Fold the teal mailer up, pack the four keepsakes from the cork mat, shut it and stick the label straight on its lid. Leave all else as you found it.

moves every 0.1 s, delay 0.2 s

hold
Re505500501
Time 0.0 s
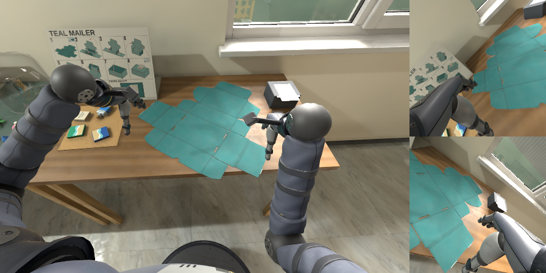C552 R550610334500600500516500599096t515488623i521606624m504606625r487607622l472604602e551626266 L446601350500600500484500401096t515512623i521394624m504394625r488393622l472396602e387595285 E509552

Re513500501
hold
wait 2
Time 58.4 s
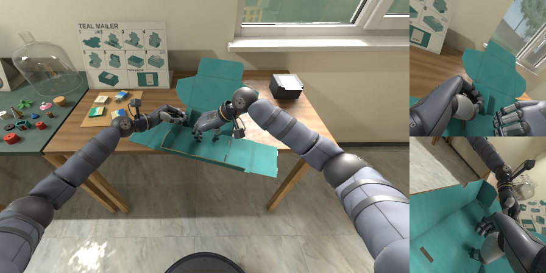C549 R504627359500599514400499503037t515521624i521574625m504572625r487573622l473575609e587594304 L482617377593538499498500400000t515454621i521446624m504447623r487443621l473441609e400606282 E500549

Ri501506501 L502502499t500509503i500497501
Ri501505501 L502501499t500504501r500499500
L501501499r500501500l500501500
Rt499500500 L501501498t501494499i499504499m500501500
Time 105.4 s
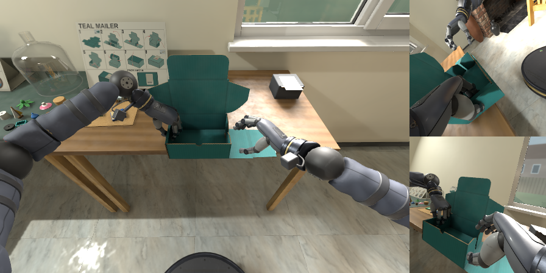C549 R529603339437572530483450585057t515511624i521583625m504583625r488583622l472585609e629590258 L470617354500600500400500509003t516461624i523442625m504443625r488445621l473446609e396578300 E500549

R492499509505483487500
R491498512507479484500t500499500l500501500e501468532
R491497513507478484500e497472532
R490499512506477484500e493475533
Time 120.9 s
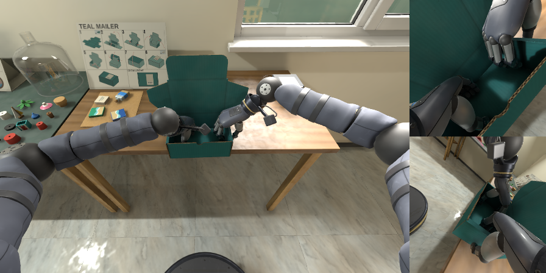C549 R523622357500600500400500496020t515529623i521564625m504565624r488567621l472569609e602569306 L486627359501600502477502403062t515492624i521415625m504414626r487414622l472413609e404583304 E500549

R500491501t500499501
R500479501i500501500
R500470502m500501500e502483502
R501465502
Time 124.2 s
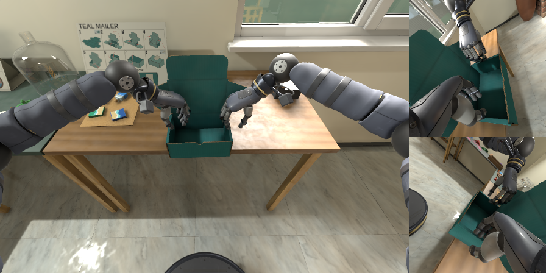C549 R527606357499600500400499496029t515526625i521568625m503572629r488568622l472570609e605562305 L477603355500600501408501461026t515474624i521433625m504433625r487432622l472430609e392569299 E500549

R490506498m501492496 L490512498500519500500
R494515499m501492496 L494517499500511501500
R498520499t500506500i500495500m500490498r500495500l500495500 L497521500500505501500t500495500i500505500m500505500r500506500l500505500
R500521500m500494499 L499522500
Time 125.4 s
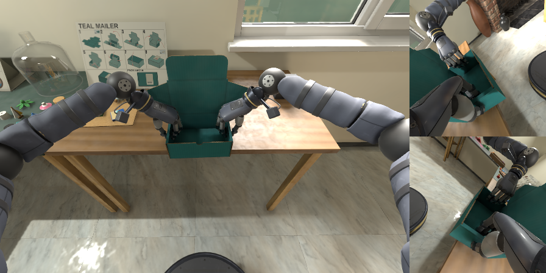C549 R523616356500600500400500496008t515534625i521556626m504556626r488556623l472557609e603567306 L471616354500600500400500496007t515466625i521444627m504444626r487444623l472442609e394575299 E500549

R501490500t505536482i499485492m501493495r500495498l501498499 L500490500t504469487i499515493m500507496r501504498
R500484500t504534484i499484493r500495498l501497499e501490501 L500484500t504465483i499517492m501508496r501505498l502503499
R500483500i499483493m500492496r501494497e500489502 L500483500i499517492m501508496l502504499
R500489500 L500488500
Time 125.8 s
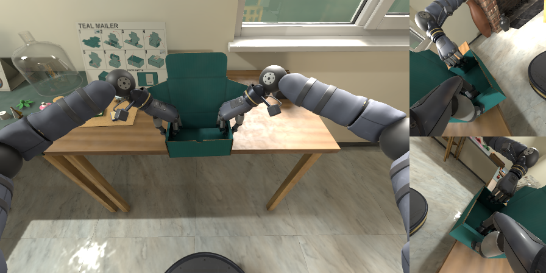C549 R523613356500600500400500496004t515537624i521556625m504556625r487556622l472556610e603564306 L471613354500600500400500496004t515464625i521445625m504445625r487445622l471446610e394574299 E500549

R500495500 L500495500
Rr501495498
hold
hold
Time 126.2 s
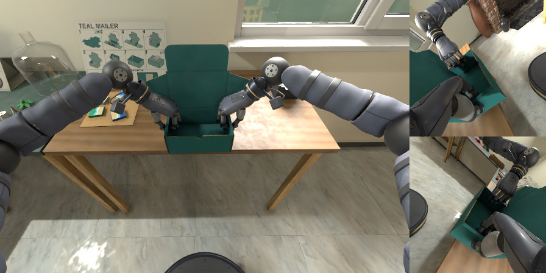C549 R523609357500600500400500496004t515537624i521555625m503556625r488556622l472555610e603563306 L471609354500600500400500497004t515464624i518445625m505445625r488445622l471446610e394572299 E500549

hold
R500500499
R501500498 L500500500500498499500
hold
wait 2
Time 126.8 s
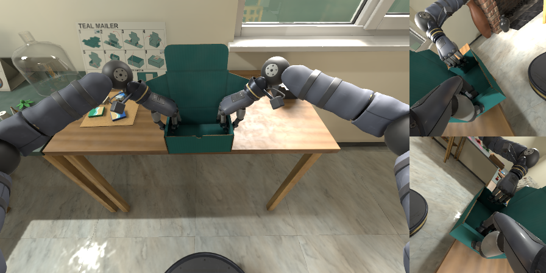C549 R523609356500600500400500496004t515537624i521556626m503556625r488556622l472555610e604563306 L471609354500600500400500496004t515464624i518446625m505445625r488445622l471446610e394573299 E500549

B502500500
B510500500
R500500500 B523500501
L500501503499499500500 B537500501
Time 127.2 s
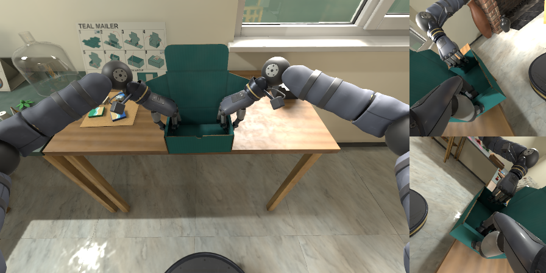C549 R523608356500600500400500496004t515537624i521556626m503556625r488556622l472555610e603563307 L471608354500600501400500496004t515464624i518446625m505445625r488445622l471446610e394573300 E500549

Lr500505498l503505498 B548500502
L500502503 B555500502
B560500502
B562500502
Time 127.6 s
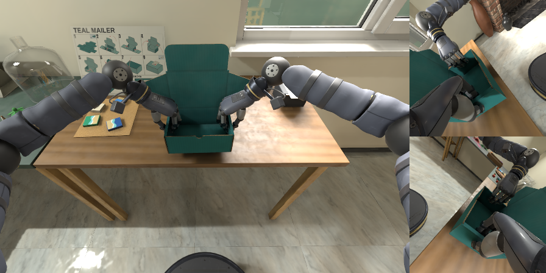C549 R523609356500600500400500496004t515537624i521556626m503556625r488556622l472555610e604563306 L471609354500600500400500496004t515464624i518446625m505445625r487445622l472446610e394573299 E500549

B560500503
B555500503
B547500502
B536500501
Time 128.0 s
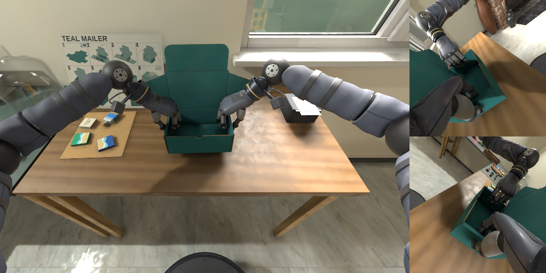C549 R523609356500600499400500496004t515537624i521556626m503556625r488556622l472555610e604563302 L471609354500600500400500496004t515464624i518446625m505445625r487445622l471446610e394573296 E500549

B523500501
B510500500
hold
hold
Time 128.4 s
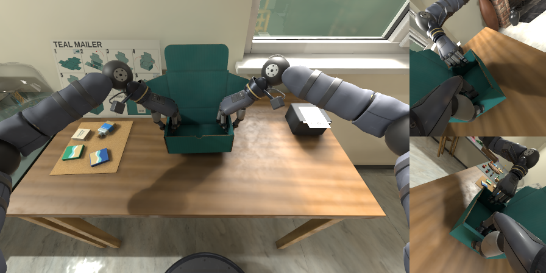C549 R523609356500600499400500496004t515537624i521556626m503556625r488556622l472555610e603563305 L471609354500600499400500496004t515464624i518446625m505445625r487445622l471446610e394573299 E500549

L500499499500498500500
hold
hold
hold
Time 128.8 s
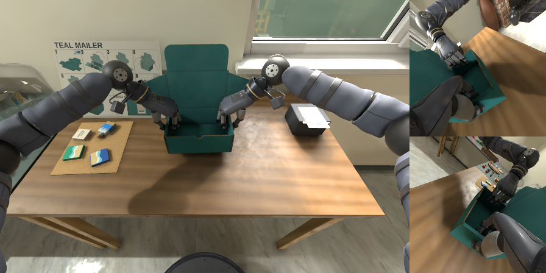C549 R523609356500600500400500496004t515537624i521556626m503556625r488556622l472555610e604563306 L471609354500600500400500496004t515464624i518446625m505445625r487445622l471446610e394573299 E500549

Lm500507497l501505498
hold
hold
R493503498500502500500 L493503500500500500500
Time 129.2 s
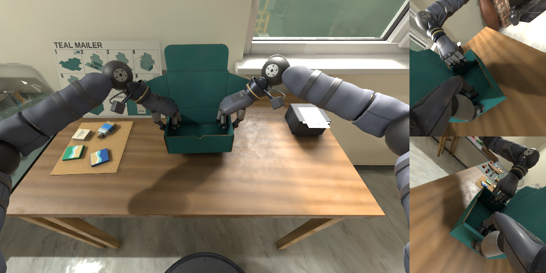C549 R523609356500600500400500496004t515537624i521556626m503556625r488556622l472555610e603563306 L471609354500600500400500496004t514464624i518446625m504445625r487445622l471446610e394573300 E500549

R486506495500503500500 L486506500500501500500
R485508494500503500500t504532484i499483492m501493497r500494497l500496499 L484508499500501499500
R487509495501503500500 L486509499500501499500
R492510497 L491509500
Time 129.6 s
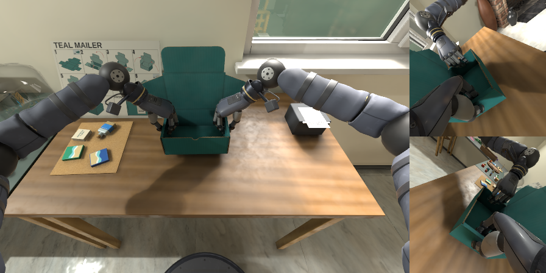C549 R518611354500600500400500499004t515537624i521555625m503556625r487556622l471555610e602564307 L466611354500600500400500499004t514464624i518446625m504445625r487445622l471446610e392574298 E500549

R496510498500502501500 L495510500
R498509499 L497509500
R499508499500501500500 L498508500
R500505500
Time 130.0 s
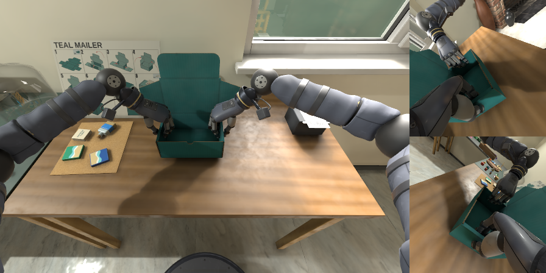C549 R516615354500600500400500500004t515537624i521555625m504556625r487556622l471555610e601566307 L464615354500600500400500500004t514464624i518446625m504445625r487445622l470446610e391575296 E500549

hold
hold
Rt501517494i499491497m501497499r501497499l501498499 L500502501500500500500t502482494i501510497m500503499r500502499l501503499
Rt500501500i500499500m500499500r500499500l499500500 Lt499500500i500501500m500501500r500500501l500499500
Rt500499500i500502500m500502500r500502500l500502500 Lt500502500i500499500m500498500r500498500l500498500
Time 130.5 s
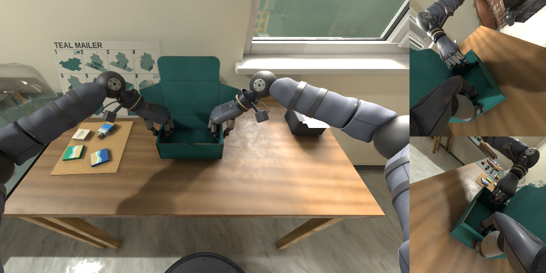C549 R516616354500600500400500500004t515537624i521555625m504556625r487556621l471555610e601566307 L464616354500600500400500500004t514464624i518446625m504445625r487445622l471446610e391576296 E500549

Rt500498500i500503500m499503500r500503500l500502500 Lt500502500i499497500m500497500r500497500l500498500
R501501500500500500500t500497499i500504499m500504499r500504500l500502500 Lt500503499i499496499m500496499r500496500l500498500
R500500500t500492500i500508500m500508500r500508500l500508500 Lt500507500i500492500m500492500r500492499l500489500
Rt500490500i500510500m500510500r500511500l500517499 Lt501510500i501488500m500489500r501489499l500483499
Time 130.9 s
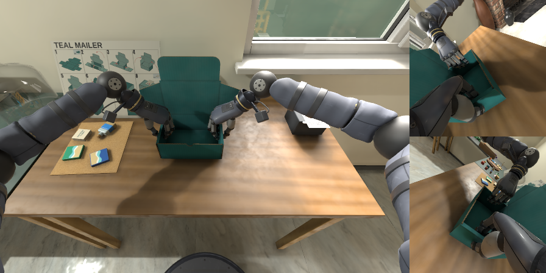C549 R516616354500600500400500500009t515534625i521558626m503559625r487558622l472557610e601566307 L464616354500600500400500500009t514467625i517443625m504442625r487443622l471444610e391576296 E500549

Rl500512500 Lt501507500l501489500
Rm500504500l501508500 Li503495500r500494500l501493500
Lr500498500
Rl501500500 Ll501499500
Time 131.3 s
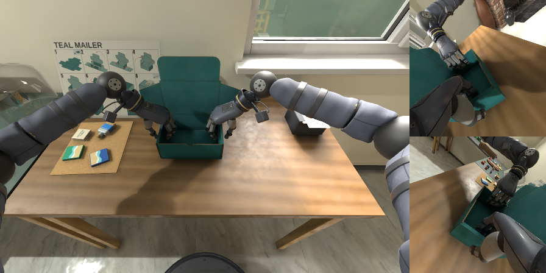C549 R516616354500600500400500500029t514525624i521568625m503569625r487569622l472571609e601566307 L464616354500600500400500500029t515476624i518431625m504432625r488432621l472429609e391576296 E500549

hold
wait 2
R500498500 L500498500
R500495500 L500495499i501499500
R501488499 L499487499
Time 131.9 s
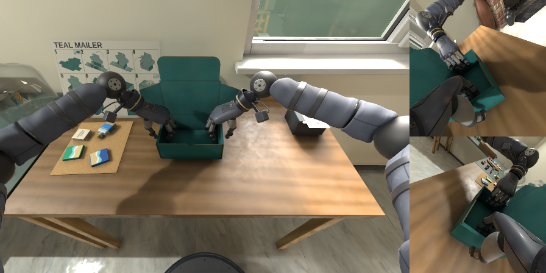C549 R516616354500600500400500500030t514524624i521569625m504569625r487570622l473572609e601566307 L464616354500600500400500500030t515476624i520431625m504431625r487430621l473428610e391576296 E500549

R502479498 L497478499
R506472496e507483498 L494472497
R512469493 L488470493
R512475493 L487475493
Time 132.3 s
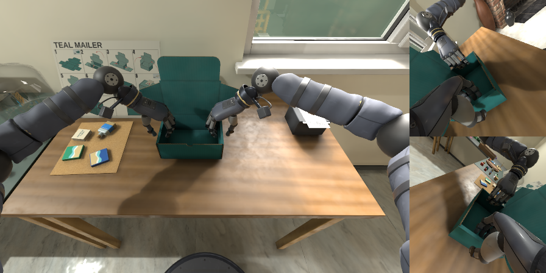C549 R517610353500600500400500500030t514524624i521569625m504569625r487570622l473572609e603562306 L463609353500600500400500500030t515476624i521430625m504431625r487430621l473428610e390573296 E500549

R508486495 L491485495
R503494498 L496495498
hold
hold
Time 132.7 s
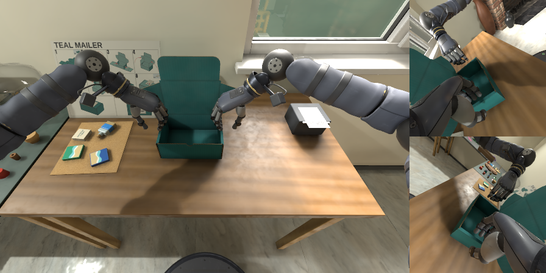C549 R521601351500600500400500500030t514524624i521569625m504569625r487570622l473572609e606558305 L458601351500600501400500500030t515476624i521430625m504431625r487430621l473428610e387570294 E500549

L500499500
hold
hold
hold
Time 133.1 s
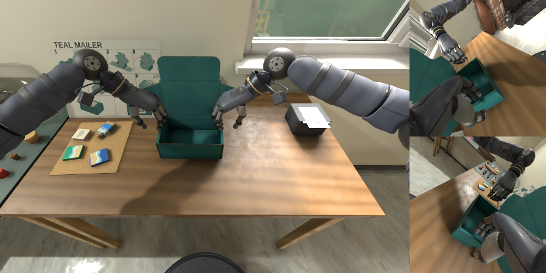C549 R521600351500600500400500500030t514524624i521569625m504569625r487570622l473572609e606558305 L458600351500600500400500500030t515476624i521430625m504431625r487430621l473428610e387570294 E500549

Lt500503501i500495502m500498501r500501500
Lt500514502i501486502m500488502r501511495l501506498
Lt500526501i502473501m501475502r502526477l505524488
Lt500530498i502473498m502469499r502528455l507533469
Lt500523497m502475498r503517457l504524459
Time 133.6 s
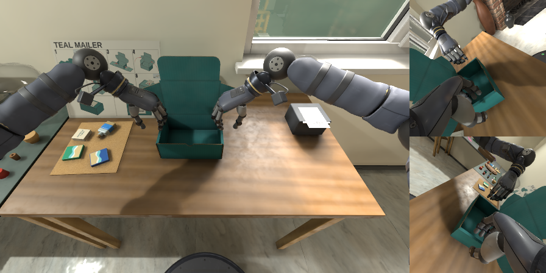C549 R521600351500600500400500500030t514524624i521569625m504569625r487570622l473572609e606558305 L458600351500600500400500500057t515489626i522415628m504419627r488444614l475437606e387570294 E500549

Li501491497r501503470l501509465
Lr500499488l500500482
Ll500500493
Li500494498r500500498l501500497
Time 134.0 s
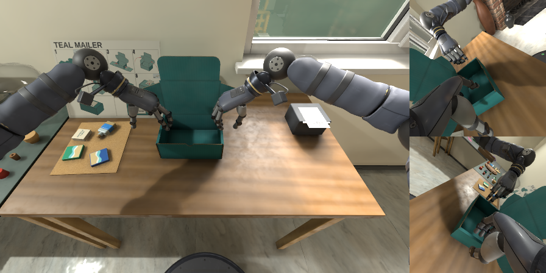C549 R521600351500600500400500500030t514524624i521569625m504569625r487570622l473572609e606558305 L458600351500600500400500500096t515512623i524400626m506394625r490460568l478461563e387570294 E500549

hold
hold
R502500500500502500500i500501500m500501500r500501500l500501500 L497500499500498500500t500498501i500499500m500501500
R509499500500512500500t501491500i500509500m500509500r500509500l500509500 L482503498500488500500t500486501i500509500m500509500e484494484
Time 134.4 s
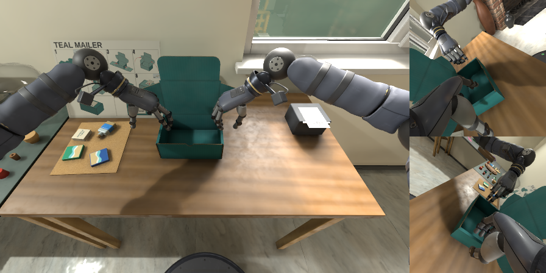C549 R521600351500600500400500500030t514524624i521569625m504569625r487570622l473572609e606558305 L458600351500600500400500500096t515512623i523396625m506394625r490460566l479461560e387570294 E500549

R517497499500523501500t501483500i500517500m500516500r501513500l500517500 L466505497500477500500t500485501i500511500m500512500
R521495497501528501500t500479500i500521500m500520500r500519500l499520498 L458505495501472500500i500510500m500512500
R521495497501529501500m500515500r500515500 L457505494501471499500t500499501i500499500m501500500
R521496499501529501500 L457507495500471499500t500485499i500519500m500519500
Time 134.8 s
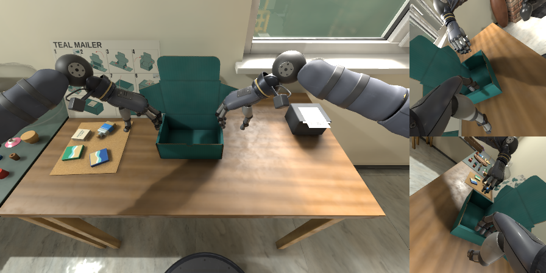C549 R527599351499600500404499528060t515509625i521585626m504584625r488583622l473589609e614557298 L446602350500600501404500472077t515498626i523407625m506405625r490460566l479461560e377567282 E500549

R521497500500528501500 L458507496500472500500t500492498i500511500m500511500
R521497499500528501500 L458506496501472500500t500501498i500500499m500501499
R521497498500528501500e513492484 L458506496501471500500t500509499
R519496498501526501500 L457506495501471500500m500493500
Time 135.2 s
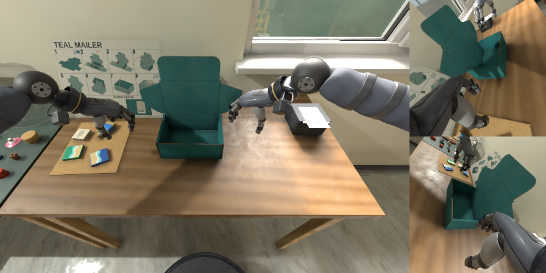C549 R537598350498600502428497570076t515501624i521592626m504592625r487592622l472594608e622554290 L425605348501600502429502430063t515492624i523414625m506413625r490460566l479461560e368564265 E500549

R515497499501521500500 L457506496501472500500t500503500
R510498500500514500500 L458507496500472499500
R505499501500508500500 L458507496500471499500
R502500500 L458507496500471500500
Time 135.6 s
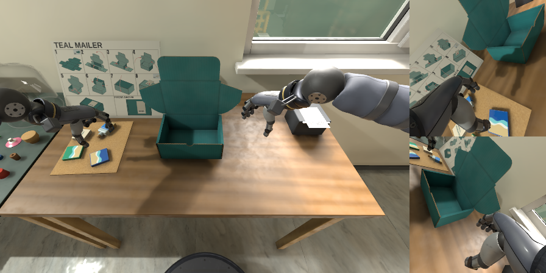C549 R543597350498600503450496586076t515501624i521592626m504592625r487592622l472594608e625552285 L407608346501600503465503407073t515497624i523410625m506409625r490460566l479461560e364559251 E500549

L458506496500472500500
L460506496501473500500
L465505496501476500500
L477503498500484500500
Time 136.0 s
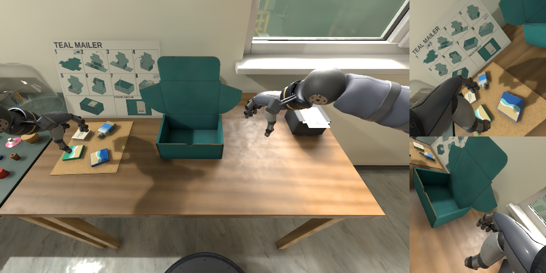C549 R543597350498600503451496587076t515501624i521592626m504592625r487592622l472594608e625552285 L391611345500600503501503400073t515497624i523410625m506409625r490460566l479461560e363555243 E500549

L488502499500492501500
L496501500500497501500
hold
hold
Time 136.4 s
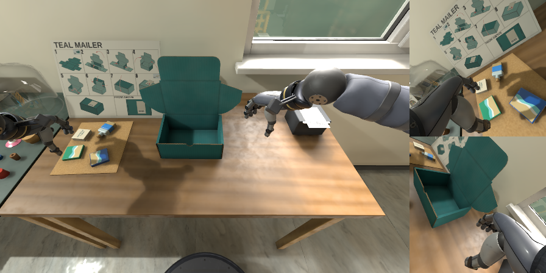C549 R543597350498600503451496587076t515501624i521592626m504592625r487592622l472594608e625552285 L384612344499600504517504401073t515497624i523410625m506409625r490460566l479461560e363554242 E500549

hold
hold
L501500499
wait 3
L499513499
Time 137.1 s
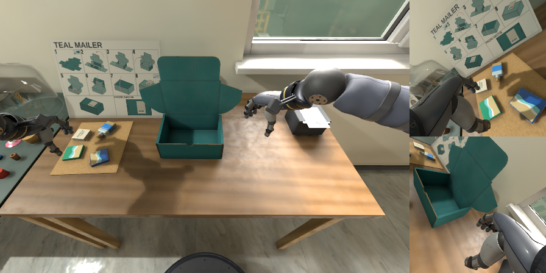C549 R543597350498600503451496587076t515501624i521592626m504592625r487592622l472594608e625552285 L384612344499600504516504401073t515497624i523410625m506409625r490460566l479461560e363554242 E500549

L498526499
L498530499
L499525499t500495500i500506500m500504500
L500519499t500487500i500513500m500512500
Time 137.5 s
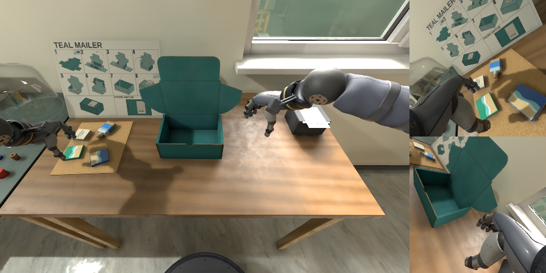C549 R543597350498600503451496587076t515501624i521592626m504592625r487592622l472594608e625552285 L384620343499600504516504401073t515497624i523410625m506409625r490460566l479461560e363555243 E500549

L500513499t500487500i500513500m500512500
L500508500t500488500m500512500
L500507499t500501500i500501500m500501500
Lt501494500i500503500m500503499r500500499l500499499
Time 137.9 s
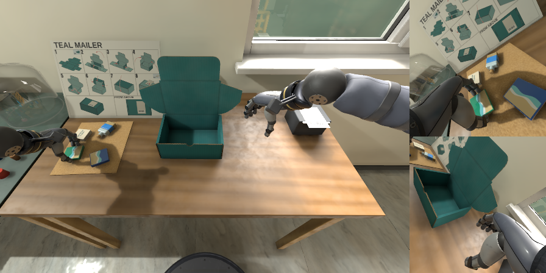C549 R543597350498600504451496587076t515501624i521592626m504592625r487592622l472594608e625552286 L383625344499600505517505401053t515488624i524420625m506419626r490460566l479461560e363556244 E500549

Lr500500498l500500498
Lt501492499i500505500r500500497l500500497
Lt501490499i500506500m500504499r500500497
L500502499t501489499m500505499r500500497l500500498
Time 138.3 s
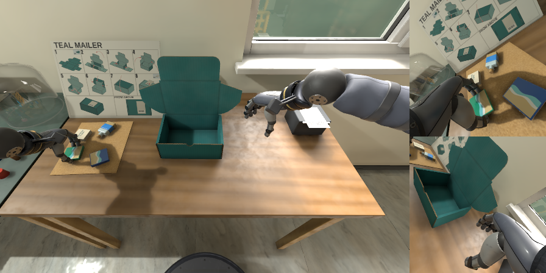C549 R543597350498600503451496587076t515501624i521592626m504592625r487592622l472594608e625552285 L383626344499600504517504401054t515488624i524419625m506419625r490460564l479461557e363556244 E500549

L500499499t501488499i499507499l500499498
L500493499
L500485499t501486499i499508499m500506499r500499498l500499498
L500476500t501485499m500507499l500499498
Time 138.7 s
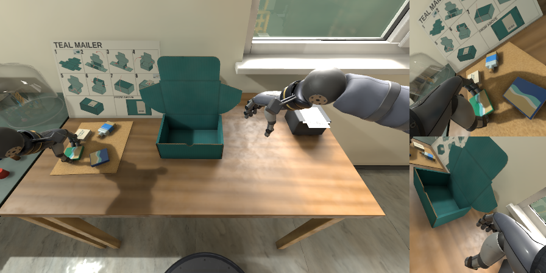C549 R543597350498600503451496587076t515501624i521592626m504592625r487592622l472594608e625552285 L383624343499600504517504401053t515488624i524419625m506419625r490460561l479460555e363556244 E500549

L500472500t501483498i499510500m500508499r500499498
L501479500t501481497i499510499r499499498l500499498
L501489500t501480497i499511499m500509498
hold
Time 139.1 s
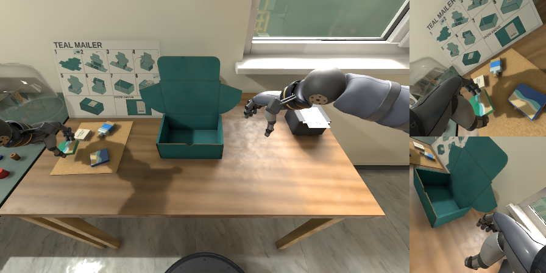C549 R543597350498600503451496587076t515501624i521592626m504592625r487592622l472594608e625552285 L383615343499600504517504401053t515488624i524420625m506419625r490459559l478459553e363554242 E500549

Lt502479497i499512499m499510498r500499498l500500499
hold
hold
L522496504500501500500
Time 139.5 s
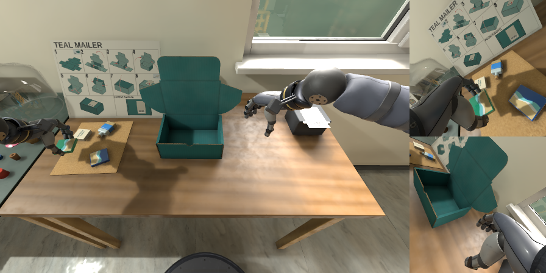C549 R543597350498600503451496587076t515501624i521592626m504592625r487592622l472594608e625552285 L384615343499600504516504401053t515487624i524420626m506420625r490458557l478459552e363554242 E500549

L545492507500502500500
L556491509500502500500
L556491509500502500500e505514532
L555490508500503500500
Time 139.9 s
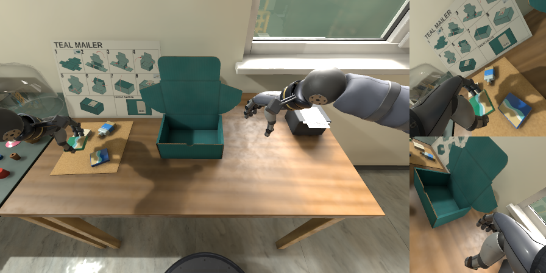C549 R543597350498600503451496587076t515501624i521592626m504592625r487592622l472594608e625552285 L399612346499600504514504401053t515487624i523420626m506420625r490458557l478459552e364558249 E500549

L554490508500503500500
L554492508500503500500
L554491509500502500500
L554491508500502500500
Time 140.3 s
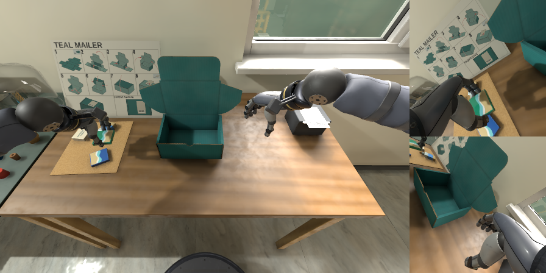C549 R543597350498600503451496587076t515501624i521592626m504592625r487592622l472594608e625552285 L423608349500600504510504401052t515487624i523420626m506420625r490458557l478459552e368565265 E500549

L554491508500503500500
L554492508500503500500e529508544
L554492508500502500500
L555492506500502500500
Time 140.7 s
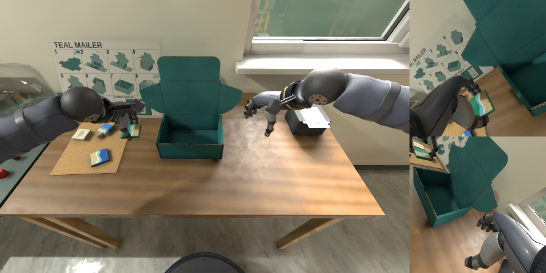C549 R543597350498600503451496587076t515501624i521592626m504592625r487592622l472594608e625552285 L446605353500600504507504400052t515487624i523420626m506420625r490458557l478459552e379570284 E500549

L555495504500503500500
L555497502500503500500
L555499500500502500500e541502531
L555499499500502500500t500479496i499512498m500509498r500499499l500499499e543501528
